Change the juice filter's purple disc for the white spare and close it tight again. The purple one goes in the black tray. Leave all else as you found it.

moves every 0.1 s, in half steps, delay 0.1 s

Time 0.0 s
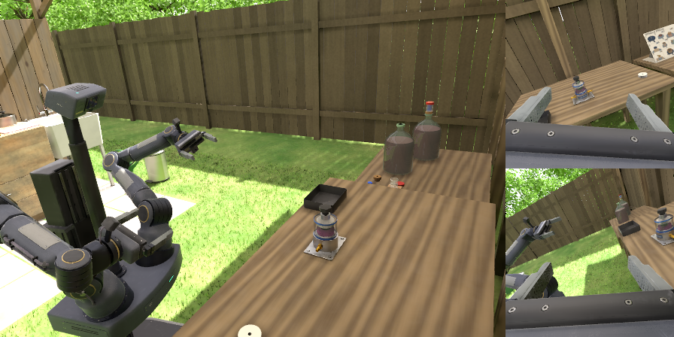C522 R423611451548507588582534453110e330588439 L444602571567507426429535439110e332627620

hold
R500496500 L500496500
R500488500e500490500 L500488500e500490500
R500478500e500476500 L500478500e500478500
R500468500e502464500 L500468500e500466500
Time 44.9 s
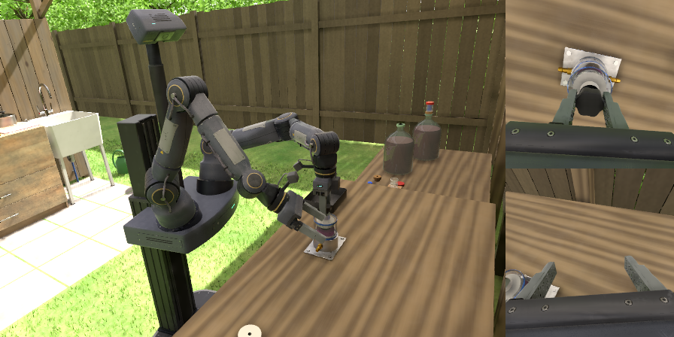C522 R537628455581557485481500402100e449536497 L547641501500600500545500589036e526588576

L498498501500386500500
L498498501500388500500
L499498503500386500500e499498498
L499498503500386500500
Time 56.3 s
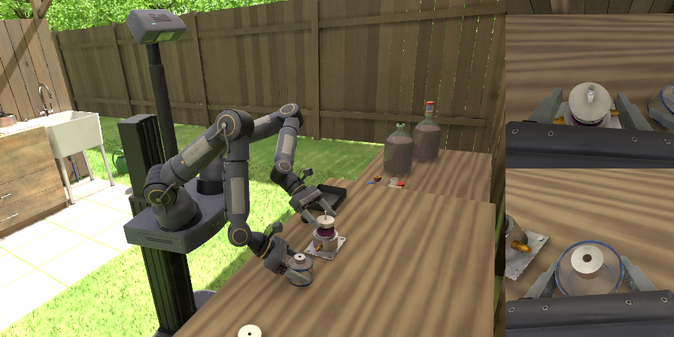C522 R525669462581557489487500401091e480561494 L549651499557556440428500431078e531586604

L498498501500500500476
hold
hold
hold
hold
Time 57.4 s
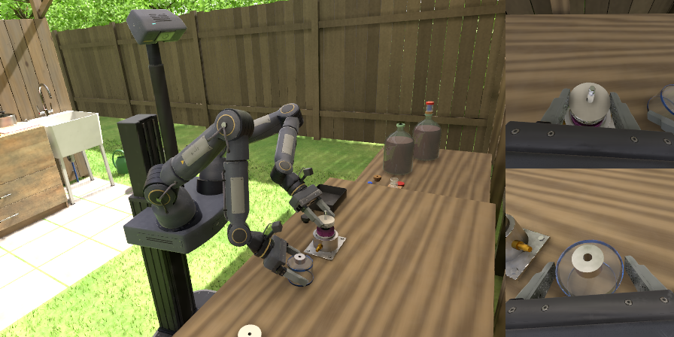C522 R524668462581557489487500401100e479560494 L549649499557556440428500431056e531585604

R426442516500498500460 L499432503
R458438538500488500460 L513436506500496500500
R503442563500478500460 L529452512500492500500
R544452576500470500500e460460534 L558492522500486500500
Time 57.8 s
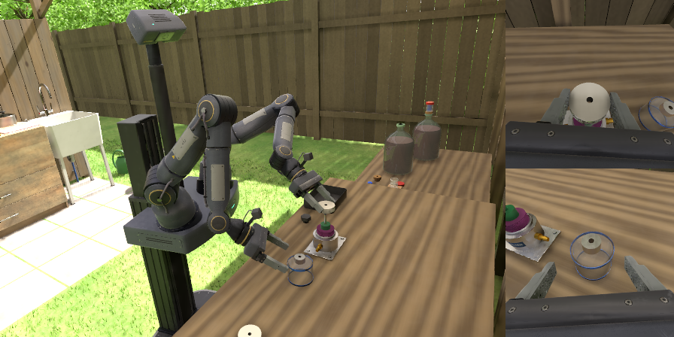C522 R511658465581557490488500401100e467548494 L549637499558556440428500431056e527575607

R567460583500466500460e476474533 L582530532500482500500
R578464585500464500500e484484527 L594550536499480498500
R578466585502464499500e490490521 L595552538497478499500
R574474578502466499500e506502516 L592548537498478501500
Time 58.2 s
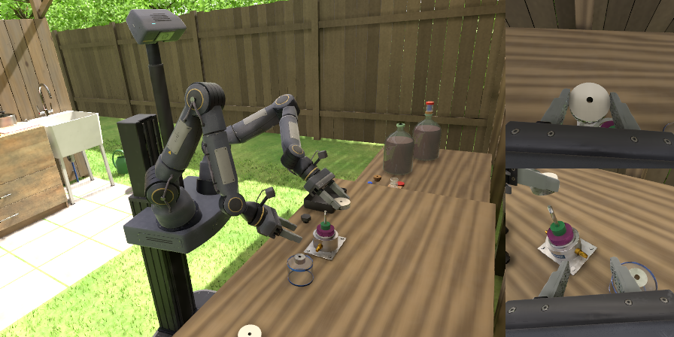C522 R524647483581557511514500401052e460541501 L566639505565556448437500422056e529578609

R568488570499472498500 L592548537500478500500
R551510548499482498500 L591548535502478499500
R530526523 L589552537500478500500
R511520505 L572558529499482498500
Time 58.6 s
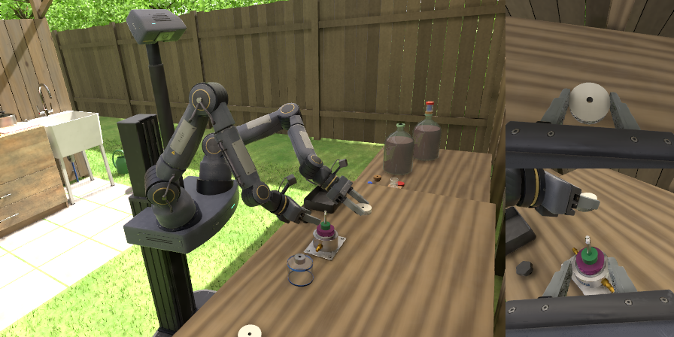C522 R538645498577557527534499406052e463543505 L586650513572556459451500413056e532588608

R501506502 L553566522499486498500
L527558511
L507544503
L497522499
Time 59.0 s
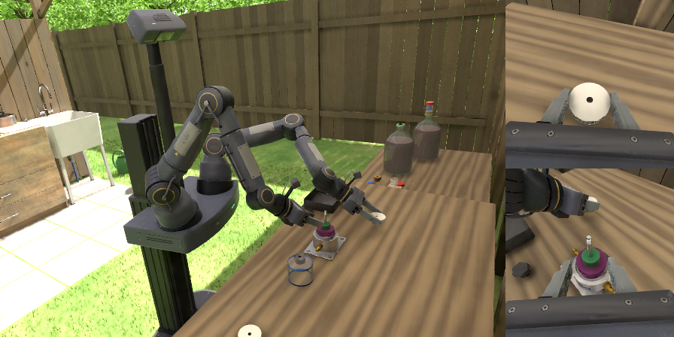C522 R540648498577557528534500406052e466545505 L599664518576556467460499408056e534598606

L496506501
hold
L498498501
R500500500 L498500501
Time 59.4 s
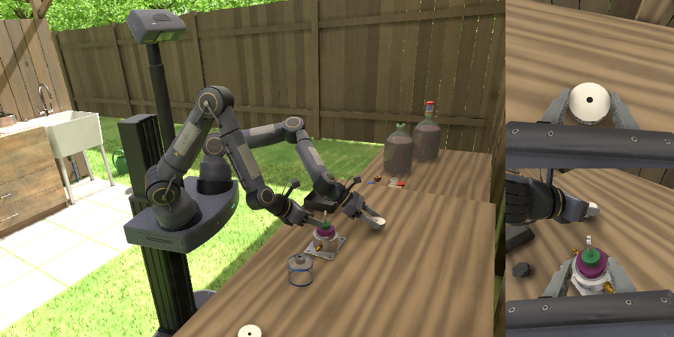C522 R540648498578557528534499406052e466545505 L598667518576556466460499408056e535600606

R515510504 L498514501
R529520507 L497530499
R530522509 L498530501
R524518508 L498520501500500500522
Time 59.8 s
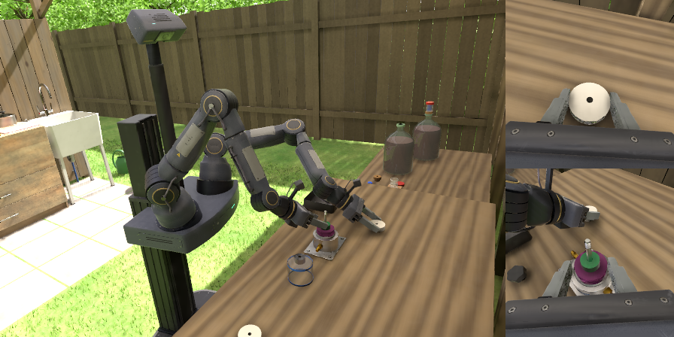C522 R544651499577557528534499406052e469548506 L598671518576556466460500408056e535603605

R520514508
R517514508 L497500499
R511508505
hold
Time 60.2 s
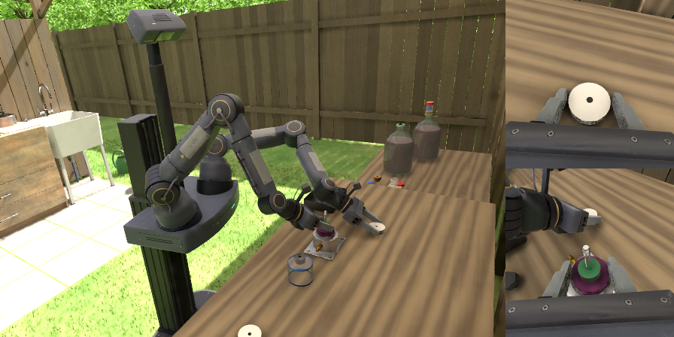C522 R549655501577557528534500406052e474552507 L599673518576556466460499408073e535605605

hold
R498498501500500500476
R498498501
hold
hold
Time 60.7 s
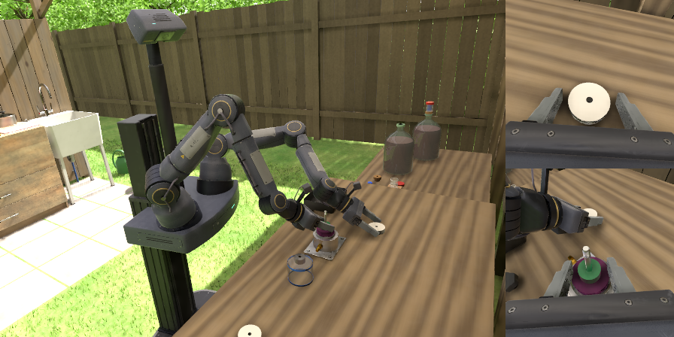C522 R549655501577557528534500406042e474552507 L598673518576556466460499408078e535605605

hold
hold
R497498499500500500496
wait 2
R498476501
R498452501e469472501
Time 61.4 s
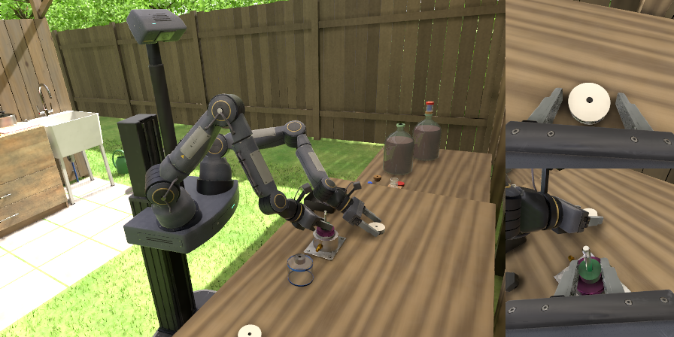C522 R549654501577557528534500406031e474552507 L599673518576556466460499408078e535605605

R497436499e458462499
R497432499e453462495 L494496502
R499428498e450462493 L479484509
R503432493 L460470515
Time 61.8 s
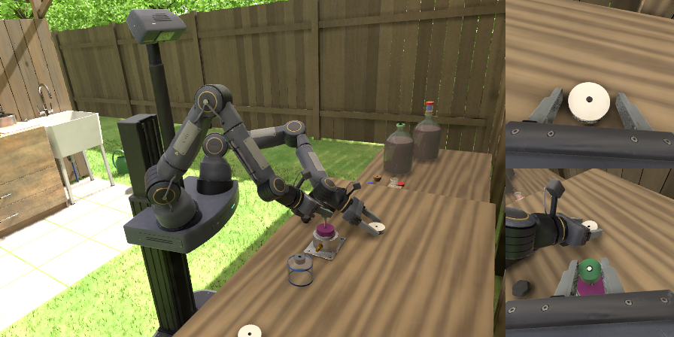C522 R549641501577557528534500406031e465544507 L598673518576556466460499408078e535605605

R518458473500506500500 L435454517501502502500
R536490449500510500500 L416448515502506503500
R551520432502514499500 L405448498505514504500
R557536423502516499500 L397450480506522506500e489452512
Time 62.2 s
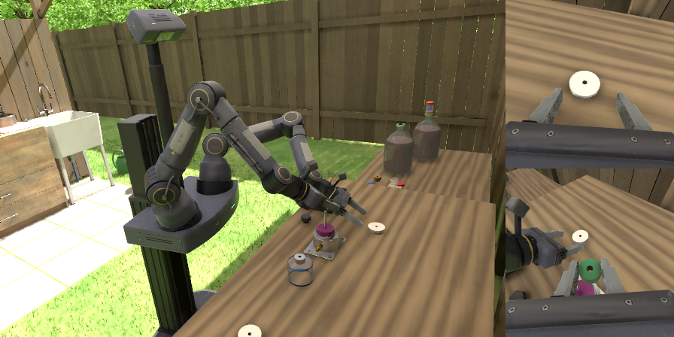C522 R555635494578557524530500404031e461542504 L583663521574557465457500410078e534596611

R558544421500518500500 L396452471504524507500e488454503
R556546419499518498500 L397454468504524507500e486450497
R558546418499516498500 L394454467506524508500e484450491
R560546417500518500500 L394454467506526508500
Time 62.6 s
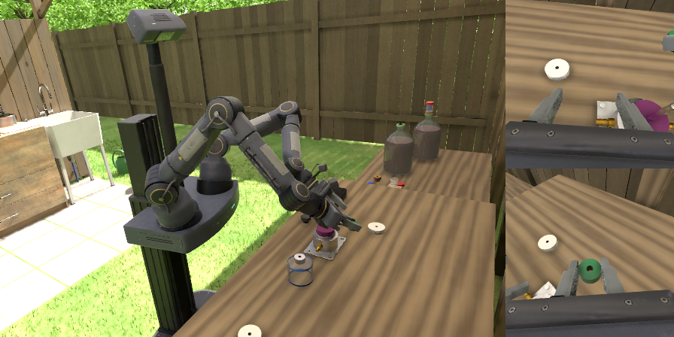C522 R568644476581557514517500402031e474553500 L561653515564562455442501419078e531585612

R558544418500518500500e551574476 L400462466506526508500
R558548421499518498500e547580473 L408476463504524507500
R548558434499514498500e542582472 L447502471503514505500
R533566452501510497500e534580475 L489524481
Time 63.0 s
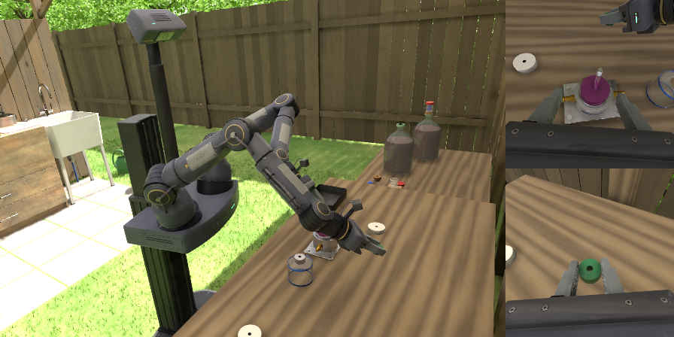C522 R581655459582557505506500400031e484568494 L541647508552566447429500430078e528576609

R518560473500506500500 L506522491
R504546492
R498522501
hold
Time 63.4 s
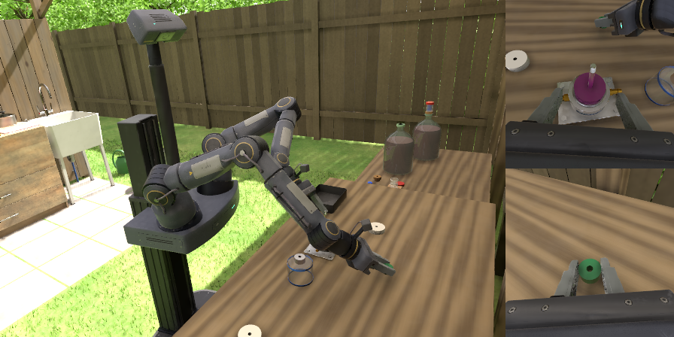C522 R584666454582557502502500400031e489580490 L542650506552567447428500430078e529579606

L498500501
hold
R497502502 L501502497
R497516502 L511512488
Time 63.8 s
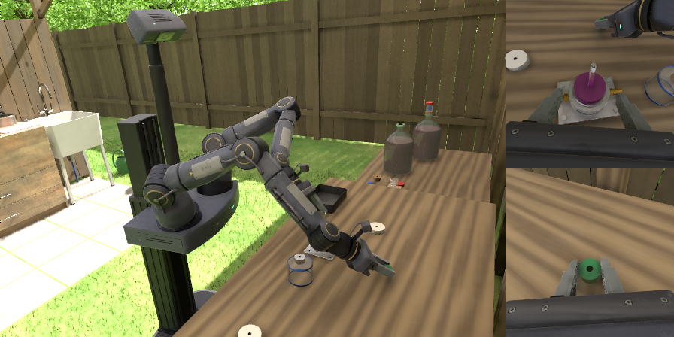C522 R584667454582557502502500400031e490581490 L542650506552567447428500430078e529579606

R497530499 L520526477
R497530499 L522530476
R497520499499500498521 L518524481
L515518483
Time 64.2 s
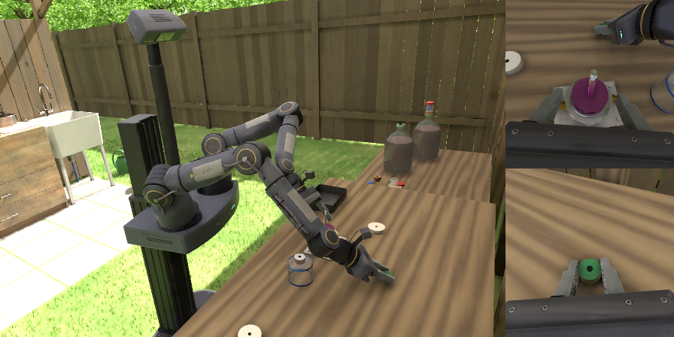C522 R584672454582557502502500400031e490585489 L546656501551567447428500430078e531584603

L513518487
L507510493
hold
L498498501
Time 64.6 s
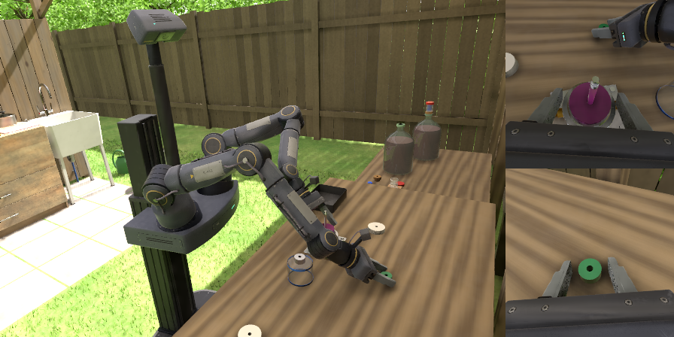C522 R584673454582557502502500400052e491586489 L549659499552567447428500430078e531587600

L498498501500500500476
hold
hold
hold
hold
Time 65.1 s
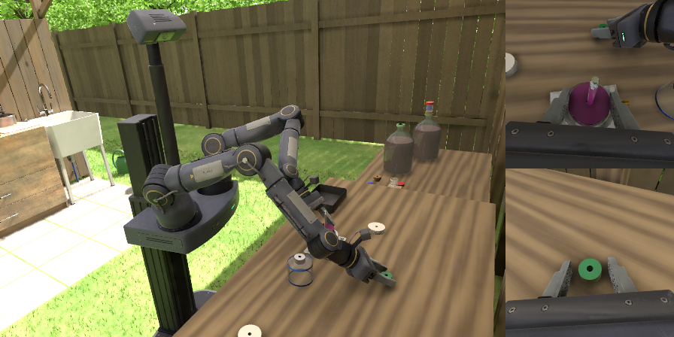C522 R584673454582557502502500400052e491586489 L549659499551567447428500430056e531587600

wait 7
R479486502 L497476502
R457470500500500500526 L497454502
R433454497502502499500e477438506 L497436502
R414450490e470430506 L498430501
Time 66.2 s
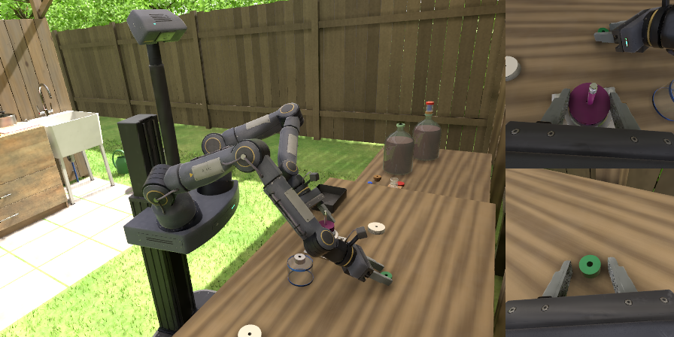C522 R580670454582557502502500400052e489581489 L549654499551567447428500430056e530583601

R405454480500504500500 L498426501499500498497
R402462469498508501500 L499428503
R402470465501510502500 L501434512500500500500e483466521
R398476462501510502500 L504442524
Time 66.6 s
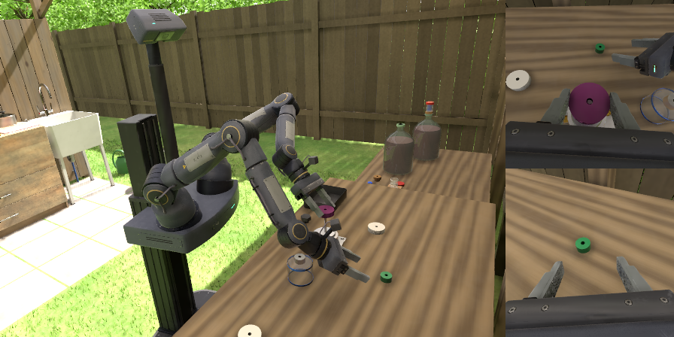C522 R561661450582557498498500400078e481566489 L549639499552567447428500430056e526573603

R395484462500510500500 L509472554501496502500
R394488460500510500500e469474480 L515502584502494503500
R397492461500508500500 L519522600502492503500
R400494461500508500500 L518524603502492503500
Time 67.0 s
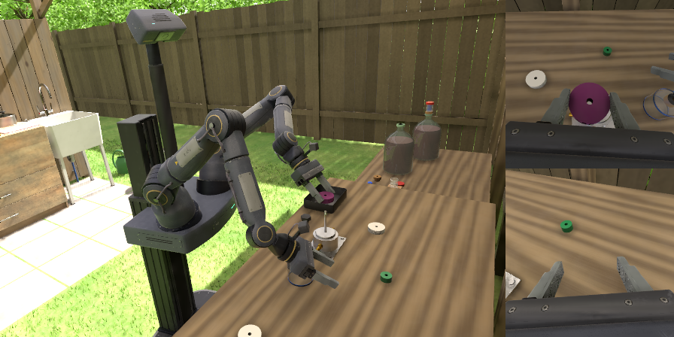C522 R539657441582557492490500400078e473558485 L551633510552568449430500429056e523567614

R397496461500510500500 L517526604504492502500e476494576
R397496461500510500500 L518526603504492502500e474496573
R397496461501510502500 L520526605502492503500e468492572
R394498460501510502500 L519526608502492503500e462488569
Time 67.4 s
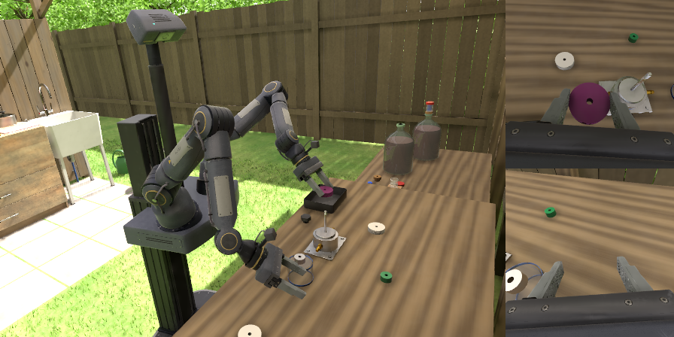C522 R517656433581557486483500401078e466554478 L555639532554570453434500425056e517565631

R395500462500508500500 L518526606502492503500e459490561
R398500462500508500500 L518526603505492504500e459490554
R397500461500510500500 L520526605505492504500
R396500459498510501500 L518528603502492503500
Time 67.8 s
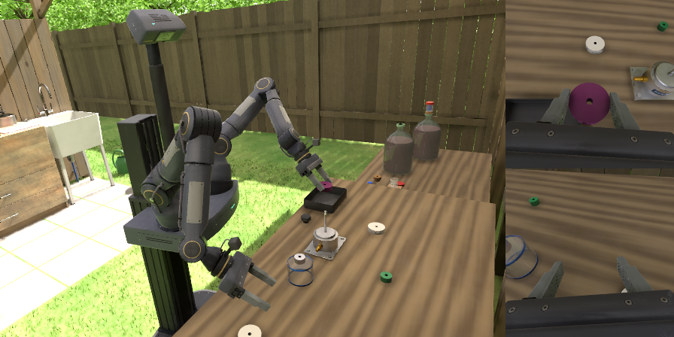C522 R495656424580557481477501403078e459554470 L559645555554573458439500421056e509563644

R406508460500510500500e479520458 L516534593502494503500
R418518461500508500500e489532455 L515542579504494502500
R461530473500504500500 L508544545
R496534486 L502540518500498500500
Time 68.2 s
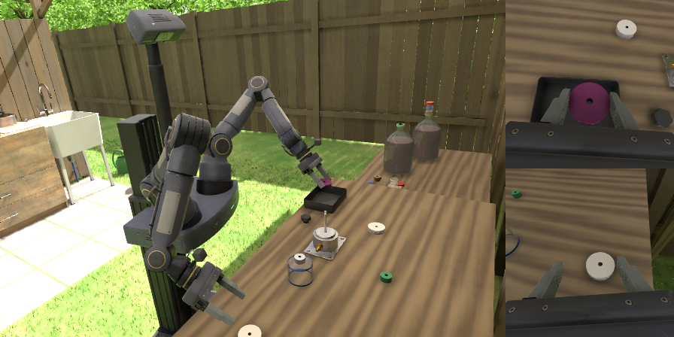C522 R475658416578557476470500405078e454557461 L563652574554575462443500418056e502563653

R511520495 L499522503
hold
R498498501
L497498499
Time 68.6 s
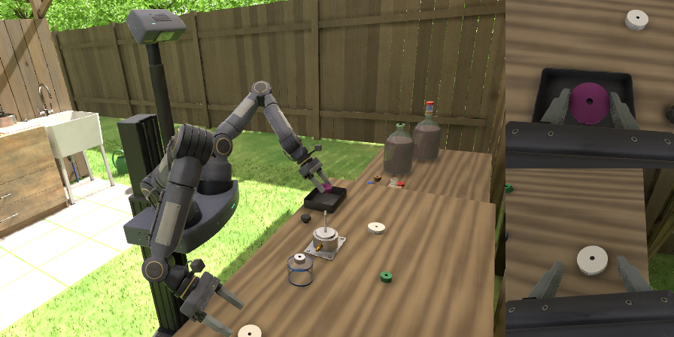C522 R475663413578557475469500405078e455562458 L564658577555575463443500418056e504568656

R500502500 L499502498
R509512496 L501516502
R518526491 L505532504
R524530489 L505542504
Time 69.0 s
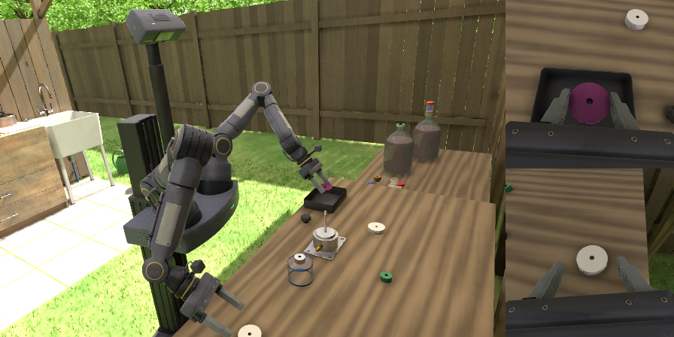C522 R475664413578557475469500405078e456563457 L564659576555575463443500418056e505570656

R524530489 L502542503
R521524491 L498536504
R517518493 L497528502
R516514494 L497520499
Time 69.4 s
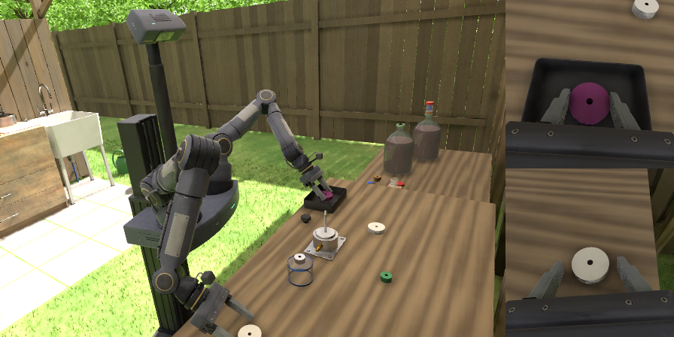C522 R481670411578557475469500405078e459569455 L565668577555575463443500418056e509580659

R516510494e517514503 L498514501
R509506496 L498506501
L498502501
hold
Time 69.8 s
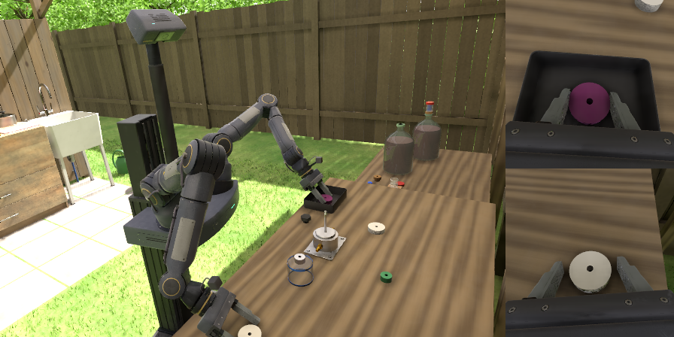C522 R484673410578557475470500405078e461572455 L565672577555575463443500418056e510584660

R498498501500502500476 L498500501500500500516
hold
R498498501500500500500
hold
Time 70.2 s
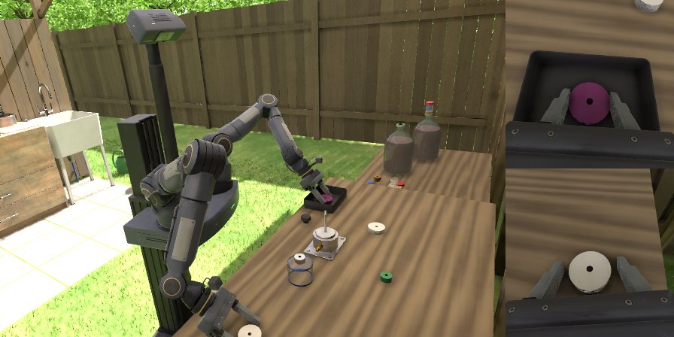C522 R484673409578557474469500405078e461571455 L565672577555575462443500418056e510584660

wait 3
R498498501500500500497
R498498501500500500497
R498498501500500500497
hold
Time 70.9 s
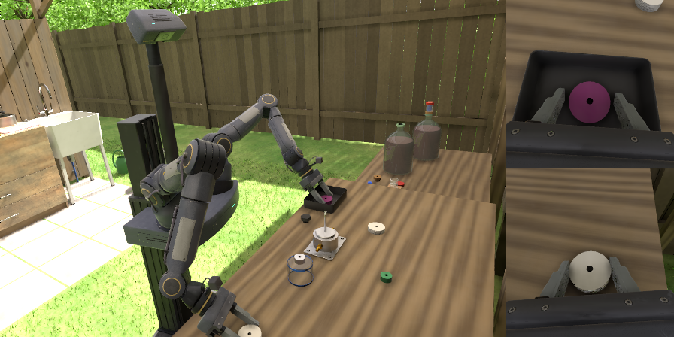C522 R484673409578557475469500405057e461571455 L565672577555575463443500418072e510584660

R498496501 L498494501
R498474501 L495474503
R501450504 L491450504500500500506
R517432525500494500500 L490424499499500498500e467424486
R535428549500490500500 L494410487498498497500e466420477
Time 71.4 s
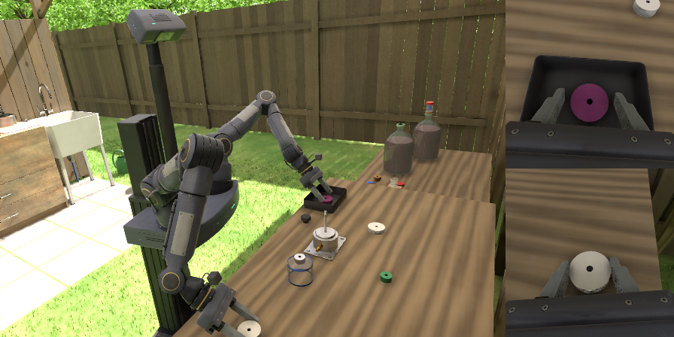C522 R484668410578557475469500405057e460566457 L564667578555575463443500418072e508578659

R551442572500486500500 L511436452496494493500
R559460585500482500500e503454558 L530474415493492490500
R564470589500480500500e505462557 L541500400492490488500
R567468593499480498500e499462556 L544504396493490486500
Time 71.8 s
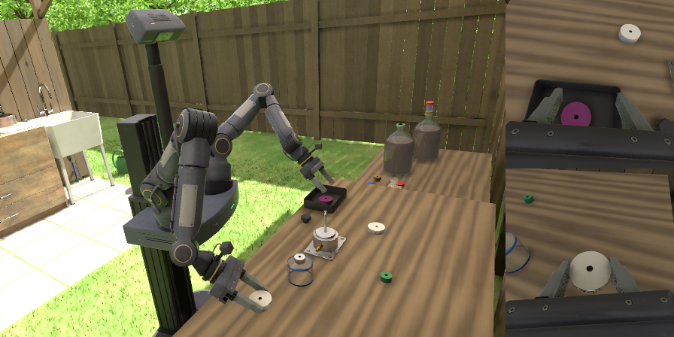C522 R494656424580558483479500402057e458553470 L566654568559571463446500416078e509572653

R563466595499480498500e495464557 L541504396493490486500
R561468591500482500500e492468553 L539504400493490486500
R565468594500480500500e491470552 L541504396493488486500
R565468594500480500500e492474549 L542506397493488486500
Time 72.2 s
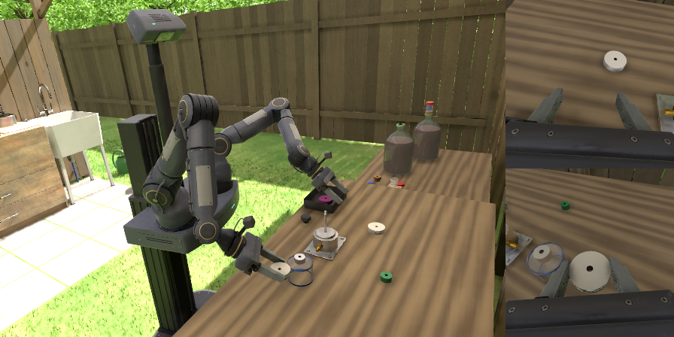C522 R508649443582557494492500400057e457545482 L576655546568563464453501412078e525588638

R563468590502480499500e492478546 L541514407492490488500
R563466595502480499500e492480546 L541522417493492490500
R562466593500480500500 L535530448497496492500
R561468591500482500500 L525530476
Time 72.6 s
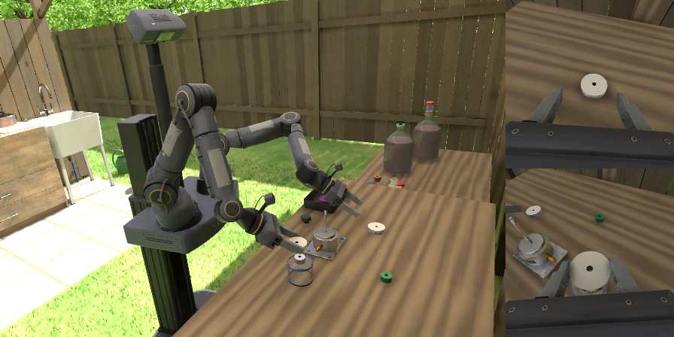C522 R522642463582557506507500400057e455540492 L585659525576555466460500408078e534600618

R561468591500482500500 L513520494
R562466593499480498500
R563466595499480498500e508498538
R559472588502482499500e514502536
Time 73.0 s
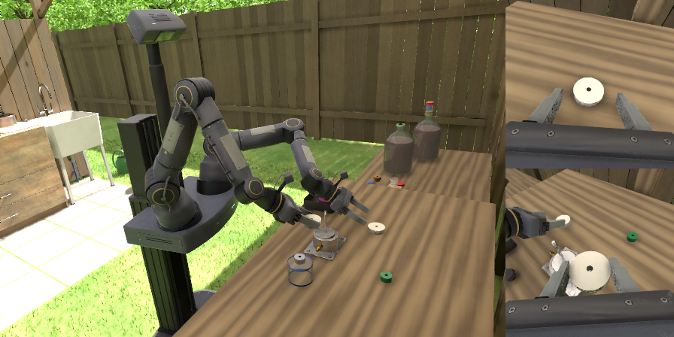C522 R536636483580557517521500402057e453538500 L589663522577554467460500408078e535604614

R554482581502484499500e521508532
R542498563500486500500
R524518537 L498498501
R506532513
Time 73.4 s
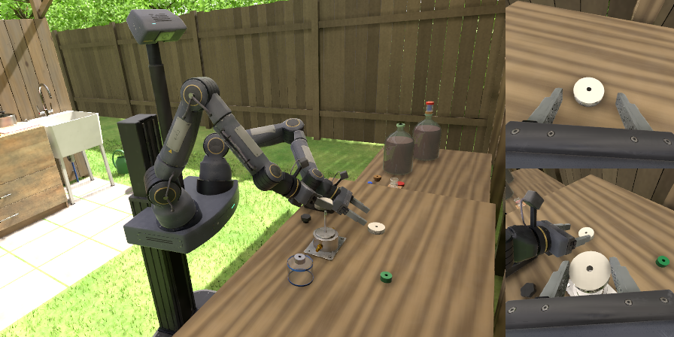C522 R548632500577557527533500406057e457539506 L589663522577554466460500408078e535604614

R498522501
R496508498
hold
hold
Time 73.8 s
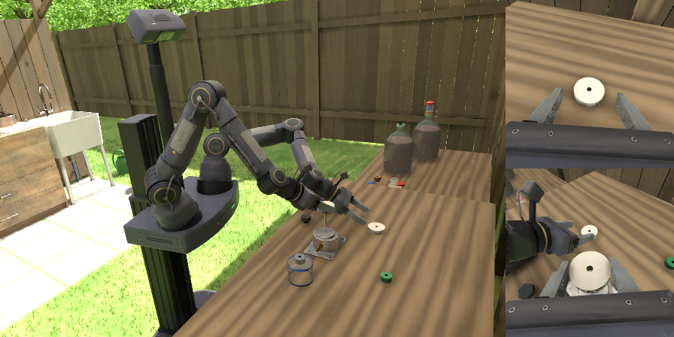C522 R549637501577557527534500406057e461541507 L589663522577554466460500408078e535604615

hold
R497502499
R497506499
R497510499
R497510499
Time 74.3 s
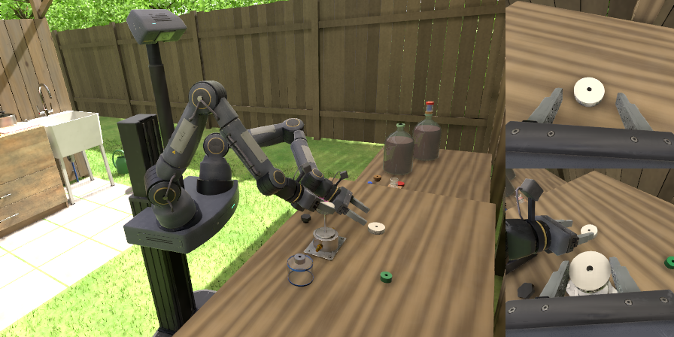C522 R549638501577557527534500406057e462542507 L589663522577554466460500408078e535604615

R497510499
R497508499
hold
hold
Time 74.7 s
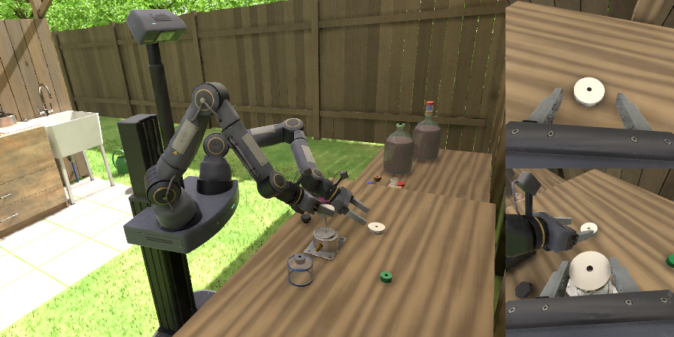C522 R549640501577557527534500406057e463543507 L589663522577554466460500408078e535604615

R498500501
hold
R498502501
R497518499
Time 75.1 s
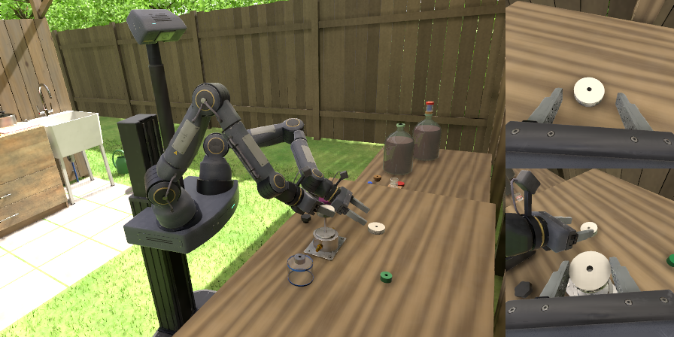C522 R549641501577557527534500406057e464543507 L589663522577554466460500408078e535604615

R497536499
R497548499
R498552501e544538509
R498550501
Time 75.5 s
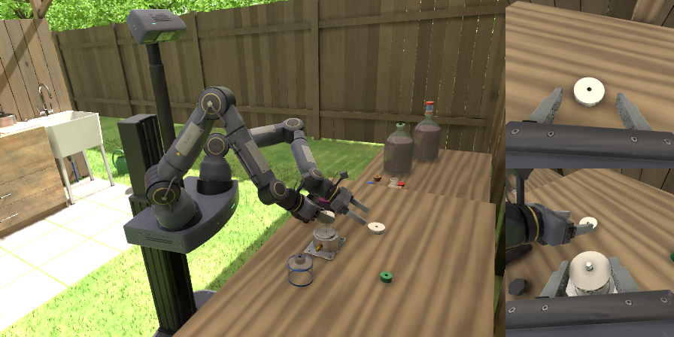C522 R549647501577557527534500406057e469547508 L589663522577554466460500408078e535604615

R498546501
R497534499
R497520499500500500521
R497508499
